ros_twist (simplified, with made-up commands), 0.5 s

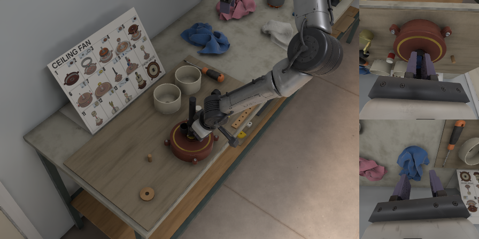R 60 -56 248, 0 0 -100, 67 74 0, 45. L 326 412 111, 12 -28 -95, 91 42 -1, 15. Base. Camera 615 1105 1105, -19 -60 -78, -96 30 0

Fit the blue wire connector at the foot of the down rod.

right_twist: {linear: {x: 0.000, y: 0.000, z: 0.000}, angular: {x: 0.00, y: 0.00, z: 0.00}}
right_gripper: {position: 0.045}
left_twist: {linear: {x: -0.001, y: 0.000, z: -0.013}, angular: {x: 0.00, y: 0.00, z: 0.00}}
left_gripper: {position: 0.025}
cmd_vel: {linear: {x: 0.000, y: 0.000}, angular: {z: 0.000}}
